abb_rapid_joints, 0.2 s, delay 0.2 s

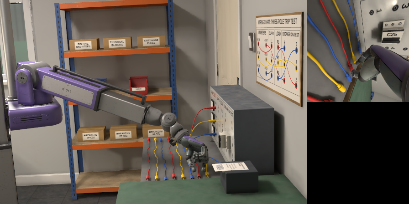R joints 40 72 188 -40 -29 -7, 598 -558 831, -26 -62 -74, 94 -34 -4, 5, tips 15 30 122, 16 64 122, 6 36 87, -9 31 78, -18 32 70. Torso joints 697. Base. Camera -71 -1974 1391, 32 93 -18, 94 -34 -5
MoveAbsJ [39.6,72.4,187.9,-40.1,-28.7,-7.0], vmax, fine, tool0;
g_MoveTo 5.1;
Set_thumb [15.3,30.2,122.2];
Set_index [15.7,64.5,122.3];
Set_middle [5.9,36.1,87.2];
Set_ring [-9.0,31.3,78.4];
Set_little [-18.2,32.1,70.0];
Set_torso [696.7];
Set_base [0.0,0.0,0.0];

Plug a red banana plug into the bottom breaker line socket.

MoveAbsJ [39.8,70.9,191.2,-41.6,-27.4,-5.3], vmax, fine, tool0;
g_MoveTo 3.6;
Set_thumb [15.3,32.2,122.2];
Set_index [15.7,63.9,122.7];
Set_middle [5.8,36.1,87.2];
Set_ring [-9.0,30.9,78.2];
Set_little [-17.6,32.9,70.7];
